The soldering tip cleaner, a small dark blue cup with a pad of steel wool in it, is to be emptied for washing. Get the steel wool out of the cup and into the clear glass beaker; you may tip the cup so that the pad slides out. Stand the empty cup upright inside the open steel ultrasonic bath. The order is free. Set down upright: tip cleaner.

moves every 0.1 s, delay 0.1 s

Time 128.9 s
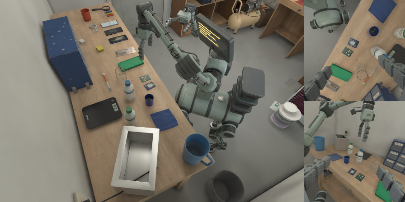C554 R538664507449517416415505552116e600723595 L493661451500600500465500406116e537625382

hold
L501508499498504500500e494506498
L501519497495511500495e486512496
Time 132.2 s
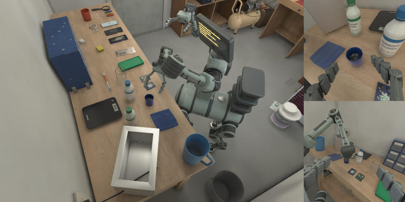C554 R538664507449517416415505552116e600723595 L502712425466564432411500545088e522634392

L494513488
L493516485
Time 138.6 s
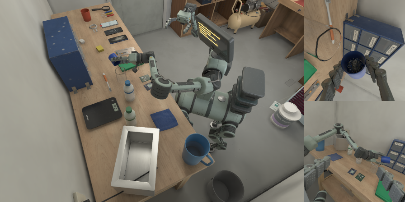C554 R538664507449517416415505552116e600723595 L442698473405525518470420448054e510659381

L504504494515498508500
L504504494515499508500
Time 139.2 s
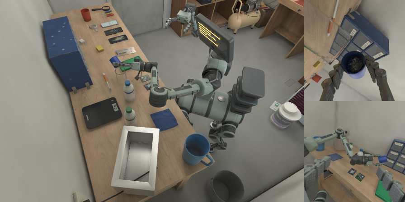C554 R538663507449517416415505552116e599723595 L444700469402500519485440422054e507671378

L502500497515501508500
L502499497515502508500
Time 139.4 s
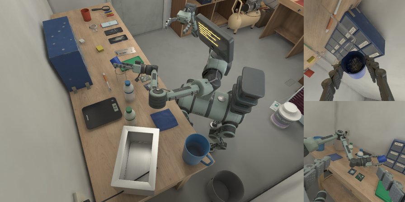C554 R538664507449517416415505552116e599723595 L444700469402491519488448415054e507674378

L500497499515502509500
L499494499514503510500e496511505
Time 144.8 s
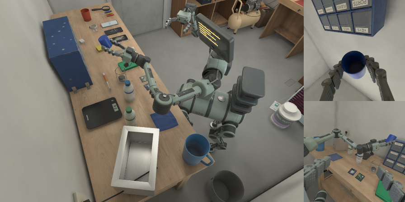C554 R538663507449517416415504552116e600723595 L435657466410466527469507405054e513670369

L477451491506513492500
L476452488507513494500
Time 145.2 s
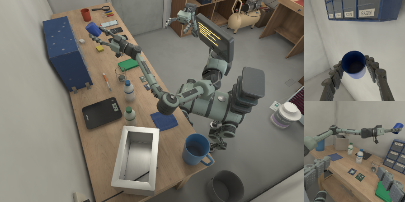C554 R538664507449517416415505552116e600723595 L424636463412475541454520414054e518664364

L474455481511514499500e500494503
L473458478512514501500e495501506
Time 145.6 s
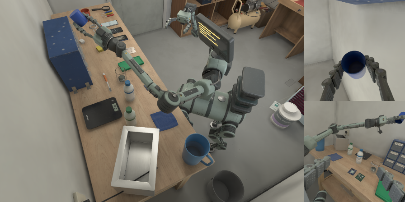C554 R538663507449517416415504552116e600723595 L413615455422470555437534430054e518662366

L475467473516510505500
L478470473517507505500
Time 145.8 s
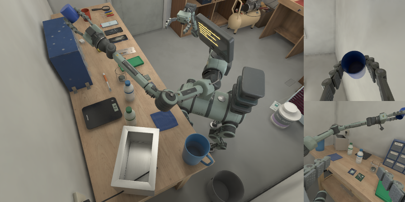C554 R538664507449518416415504552116e600723595 L407607450428462559430540441054e515664369

L481473474517505506500e479523525
L485475474518503507500e479525527
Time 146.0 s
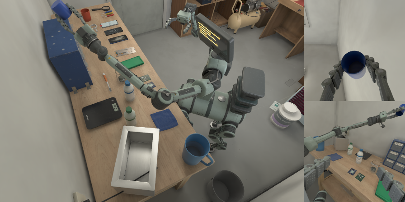C554 R538664507449518416415505553116e600723595 L403600444434452558425544450054e511667374

L488479474519501506500e481524527
L492481473519500507500
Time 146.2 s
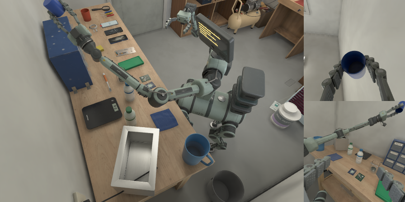C554 R538664507449518416415505553116e600723595 L400594439438442553421546459054e507672379

L495482473518499507500
L498485471518498507500
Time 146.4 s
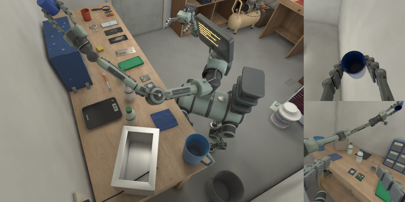C554 R538664507449518416415504552116e600723595 L399589433442432545419547466054e503676385

L501487469518498508500
L503490466518497508500
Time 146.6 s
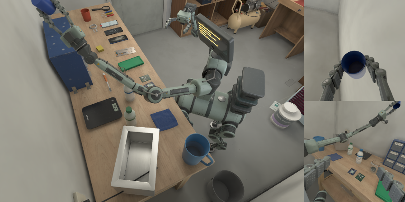C554 R538663507449518416415504552116e599723595 L398585427445424534417547471054e501679389

L506493464518496508500
L509495461518496508500
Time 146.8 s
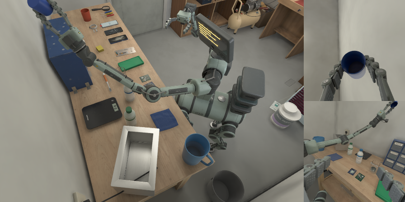C554 R538664507449518416415505552116e599723595 L399583419450417523414545476054e500682394

L511497459517496508500
L514499457517496508500
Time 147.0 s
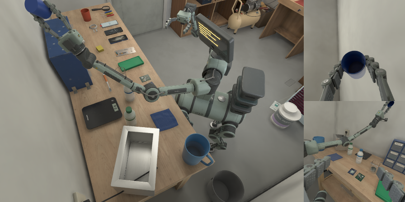C554 R538664507449518416415505552116e599723595 L401581411454412510412543479054e498685397

L516500456517496509500
L518501455517495509500
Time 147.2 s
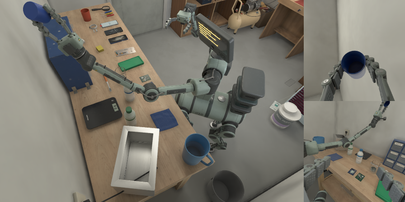C554 R538664507449518416415505552116e599723595 L404581401460409498410540482054e498687399

L520502455517495508500
L521503454517495508500
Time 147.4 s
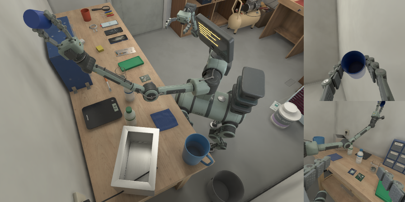C554 R538664507449518416415505552116e599723595 L408581391466407485408536484054e497689401

L522504453517495509500
L522505453517495508500
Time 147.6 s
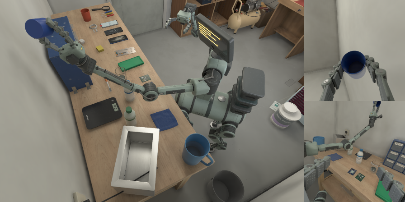C554 R538664507449518416415505552116e599723595 L413582380472408472407533485054e497690402

L522506453518496508500
L521507453518496507500
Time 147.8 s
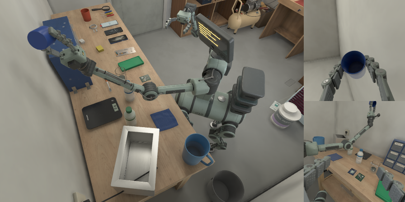C554 R538664507449517416415505552116e599723595 L418583370479411459405529485054e497690403

L520509454518496507500
L520511455518496506500
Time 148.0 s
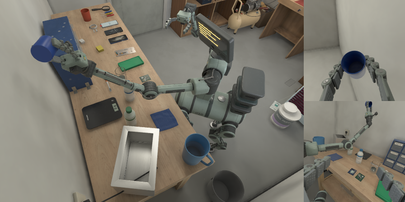C554 R538664507449517416415505552116e599723595 L423584359485416447404525486054e497689404

L520513456518497505500
L520515458519498505500
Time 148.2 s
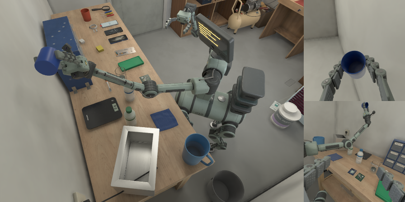C554 R538664507449517416415505552116e599723595 L427587349491424436404523487054e497687405

L519518460519498505500
L519520463519498505500
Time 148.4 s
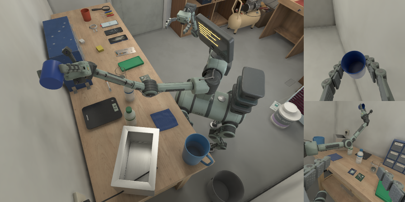C554 R538664507449517416415505552116e599723595 L431590340494433426403521488054e497686406

L520522465519498504500
L520524469519498504500
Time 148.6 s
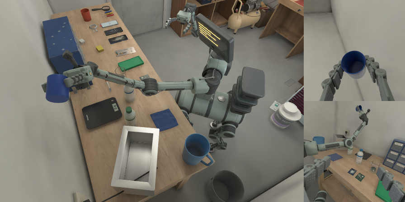C554 R538664507449517416415505552116e599723595 L435595331498444417402519490054e497684407

L520526472519499504500
L520528475519499503500
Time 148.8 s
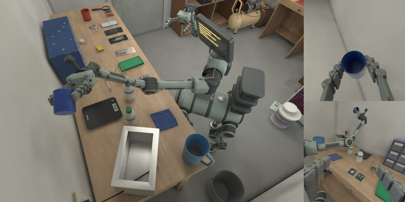C554 R538664507449517416415505552116e599723595 L440600324500457410402518491054e497683409

L521530477519499503500
L522533480519499503500
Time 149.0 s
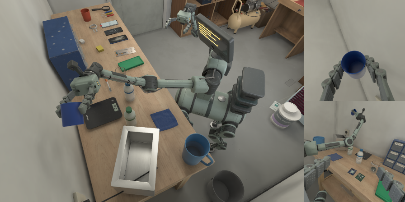C554 R538664507449518416415505552116e599723595 L444606318502470405402516493054e497681411

L523536482519500503500
L523538485519500504500
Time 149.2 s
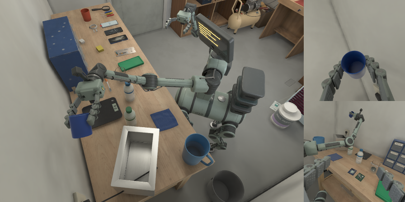C554 R538664507449518416415505552116e599723595 L449613314502484401401515495054e497681414

L524539487519500504500
L525541488519500503500
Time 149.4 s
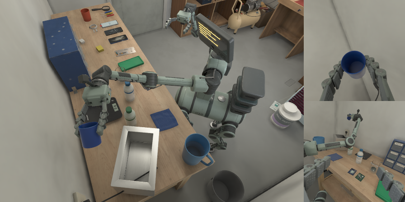C554 R538664507449518416415505552116e599723595 L454622310502498400401513498054e497680417

L526544489519501502500
L526546490520502503500
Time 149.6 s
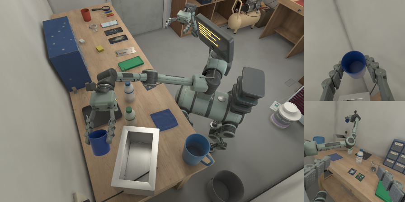C554 R538664507449518416415505552116e599723595 L460631307501512401401511500054e497679420

L526546491520502503500
L527546492519501502500e502490505
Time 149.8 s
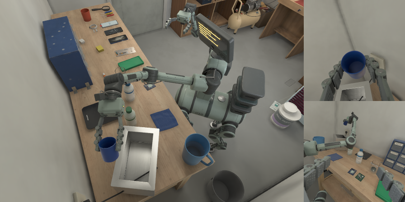C554 R537664507449518416415505552116e599723595 L465641305499526404400508503054e498677424

L526546493518502502500e502490503
L524543494517502502500
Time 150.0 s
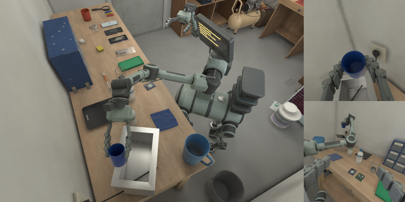C554 R538663507449517416415505552116e600723595 L471651303497540408400506506054e498675425

L522538495516501502500
L518532496514501502500
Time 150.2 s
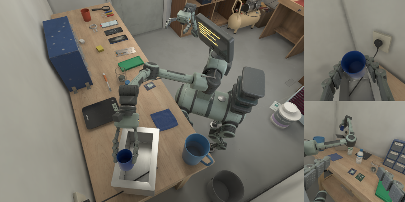C554 R538664507449517416415505552116e600723595 L477661302495551414400503508054e499672426

L514526496511501502500
L509515498
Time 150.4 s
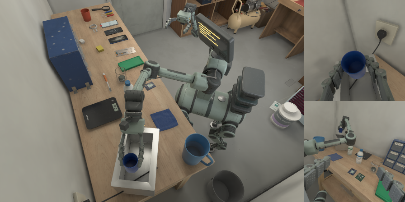C554 R538664507449517416415505552116e600723595 L481668301493560420400501509054e499669425

L503505500502500500500
hold
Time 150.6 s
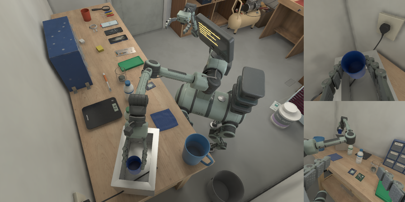C554 R538663507449517416415505552116e600723595 L483672300492564423401499510054e500668424

hold
L500507500501500500500
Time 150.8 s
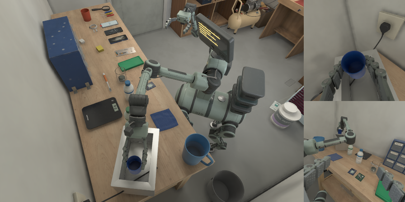C554 R538664507449517416415505552116e600723595 L483672301492564424401500510054e500668424

L499516501503500499500
L498521501504499499500
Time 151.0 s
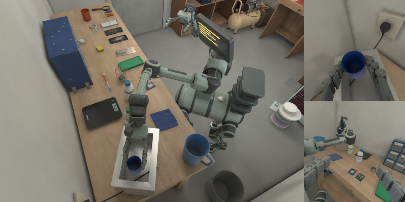C554 R538663507449517416415505552116e600723595 L483674301492565424401500510054e499668424

L499522501504499499500
L500525500503499500500
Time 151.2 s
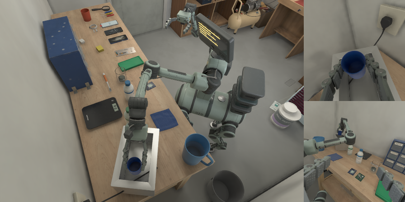C554 R538664507449517416415505552116e600723595 L482678301493567426400500509054e499669424

L500527499502500500500
L500527501502500500500
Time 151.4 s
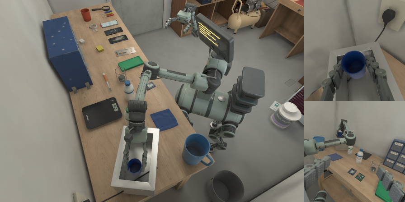C554 R538663507449517416415505552116e600723595 L482684301494569428400500509054e499671424

L501526504
L500525505
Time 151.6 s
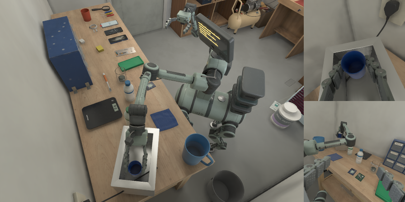C554 R538664507449518416415505552116e600723595 L482690301494570429400500509054e498674425

L500524505
L500521504
